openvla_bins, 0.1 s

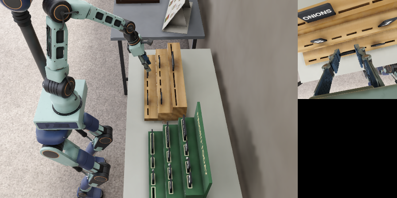R -6 -187 1559, 36 57 74, 2 79 -61, 43. Base. Camera 1310, -1 -61 -79

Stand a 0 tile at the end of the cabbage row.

129 142 115 128 128 128 68 128 128 128
